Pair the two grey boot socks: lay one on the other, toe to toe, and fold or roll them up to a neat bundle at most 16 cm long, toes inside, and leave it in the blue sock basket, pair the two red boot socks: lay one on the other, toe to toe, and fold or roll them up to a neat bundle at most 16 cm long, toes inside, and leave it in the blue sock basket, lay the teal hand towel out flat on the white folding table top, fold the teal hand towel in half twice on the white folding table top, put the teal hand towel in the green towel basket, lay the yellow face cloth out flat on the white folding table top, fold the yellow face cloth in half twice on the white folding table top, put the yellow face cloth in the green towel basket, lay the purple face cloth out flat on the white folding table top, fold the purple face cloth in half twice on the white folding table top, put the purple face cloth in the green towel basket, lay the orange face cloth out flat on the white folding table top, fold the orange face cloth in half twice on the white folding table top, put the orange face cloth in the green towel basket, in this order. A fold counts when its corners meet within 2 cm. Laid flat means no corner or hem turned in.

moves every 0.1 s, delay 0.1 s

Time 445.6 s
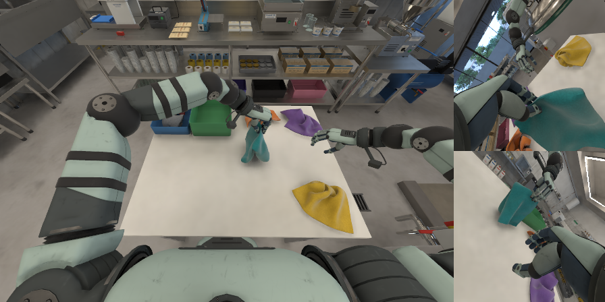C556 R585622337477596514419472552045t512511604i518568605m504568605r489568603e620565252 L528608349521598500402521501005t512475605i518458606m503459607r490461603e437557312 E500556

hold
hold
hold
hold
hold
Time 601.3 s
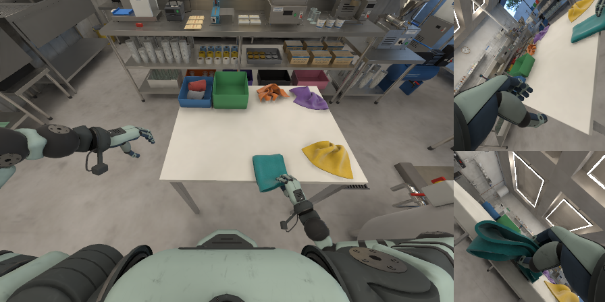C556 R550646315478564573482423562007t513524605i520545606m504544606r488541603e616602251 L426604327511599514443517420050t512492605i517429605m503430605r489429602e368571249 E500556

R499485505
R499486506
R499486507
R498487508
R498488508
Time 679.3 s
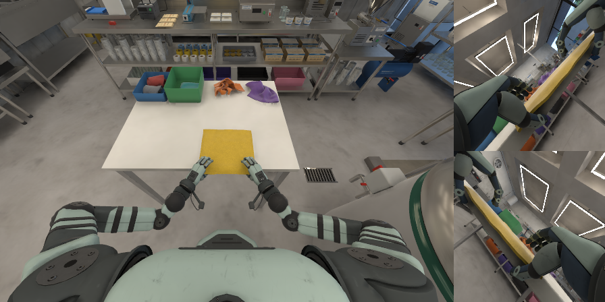C556 R517654333466567566470426559053t513505605i518570605m503572605r490571602e600622261 L473654334536567565468574441053t513492604i518427605m503428605r489427602e389615274 E500556

R502497497t500504500i500495500m500495500r500495500 L499497498t500495500i500505500m500505500r500505500
R501497497t500504500i500495500m500495500r500495500 L499497497i500505500m500505500r500505500
R501497497t500505500i500496500m500495500r500495500 L499497497t500496500i500505500m500505500r500505500
R501498497t500505500i500496500m500495500r500496500 L499497497t500497500i500505500m500505500r500505500
R502498497t500505500i500496500m500495500r500496500 L498497497t500496500i500505500m500505500r500505500
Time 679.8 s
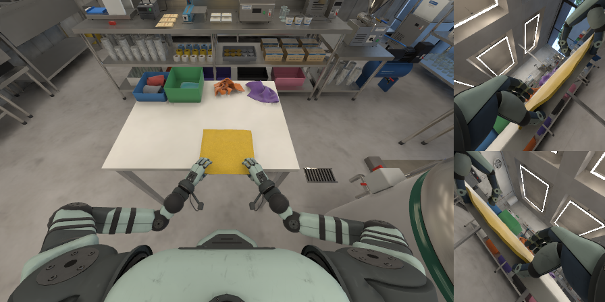C556 R518653332466567566469426559040t513511605i518562605m503564605r490563602e601621260 L473653333536567565468574441039t513486604i518434605m503435605r489435602e388615273 E500556

R501498497t500505500i500496500m500495500r500496500 L498498497i500505500m500505500r500505500
R501498497t500505500i500496500m500495500r500496500 L499498497t500496500i500505500m500505500r500505500
Rt500505500i500496500m500495500r500496500 L500499497i500506500m500505500r500505500
R501499498t500505500i500496500m500495500r500496500 L499499498t500496500i500506500m500505500r500505500
R501499497t500505500i500496500m500495500r500496500 L499499498t500496500i500506500m500505500r500505500
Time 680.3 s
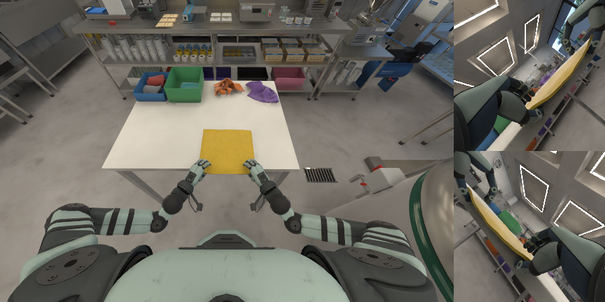C556 R518652331466567566469426559026t513518605i518556605m503557605r490557602e602620260 L472652331536567565468574441026t513481604i518442605m504443605r489442602e388614272 E500556

R501499497t500505500i500496500m500495500r500496500 L499499497t500496500i500506500m500505500r500505500
R501499497t500505500i500496500m500495500r500496500 Lt500496500i500506500m500505500r500505500
Rt500505500i500496500m500495500r500496500 L499499497t500496500i500506500m500505500r500505500
R501500498t500505500i500496500m500495500r500496500 Lt500496500i500506500m500505500r500505500
R501500498t500505500i500496500m500495500r500496500 L499500498t500496500i500506500m500505500r500505500
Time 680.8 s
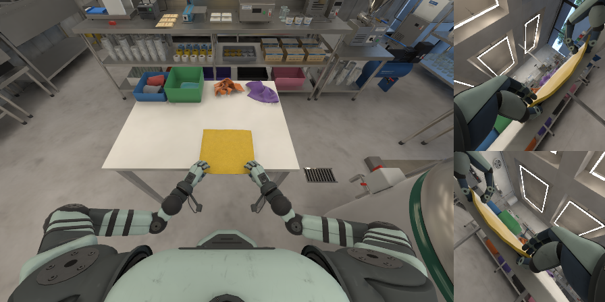C556 R519652330466567566470426559012t513525605i518550605m503549605r490551602e602620259 L472652331536567565468574441013t513476604i518451606m504450605r489450602e387614272 E500556

Rt500505500i500495500m500495500r500496500 Lt499495500i500506499m500506500r500505500
R500499498t500506500i500495500m500495500r500496500 Lt499495500i500507499m500506500r500505500
Rt499506500i500495500m500495500r500496500 Lt500495500i500506498m500506499r500506500
R501500498t499506500i500494499m500494500r500496500 L499499498t500494500m500506499r500506500
Rt500508499i500493498r500496500 Lt500496499i500501500m500503499
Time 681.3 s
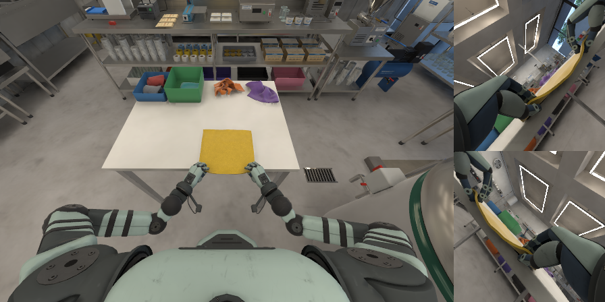C556 R519652330466567566470425559002t513530605i518546606m503543606r490545602e603620259 L471652330536567565468574441003t513472605i518457606m503457606r489457603e387614272 E500556

Ri500495499m500497499r500495500 L499500498t501489496i499505498m500505497
Rt501514496i499491497m501495497r500495500 Lt501482493i499510496m501507496
Rt501520493i498488496m501493496 Lt502478492i498512495m501508496
Rt502524490i498486494m501491495 L500500499
hold
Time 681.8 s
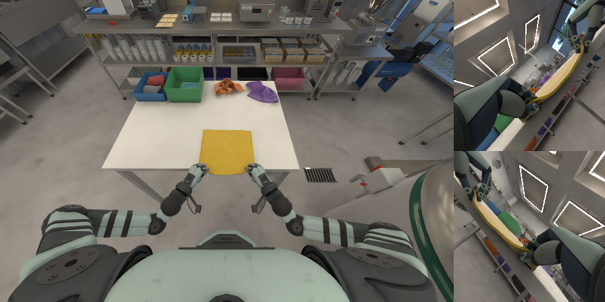C556 R519652330466567567470425559000t513531606i518544606m503542607r490539602e603620259 L471652330536567565468575441000t513471605i518458605m503458606r489461603e387614271 E500556

hold
hold
R501498499499499499500 L500497499499500501500
R500493499498499499500e503496498 L500493500
R500486502497500498500 L501486502497500502500
R500480504496500498500 L501479503496500502500e493488501
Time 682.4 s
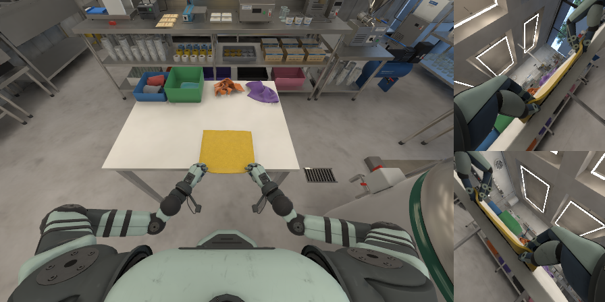C556 R519651329466568565469426560000t513532606i518544606m503542607r490538602e604619259 L471651330535568565467574441000t511471605i514458605m503458606r489462602e386613272 E500556

R499476506494500497500 L501475505495500503500
R498475507493500497500 L501476507493500503500
R498476509491500496500 L502477510491499504500
R498479511489501495500 L502479511489499506500
R498480513487502494500 L502480513488499507500
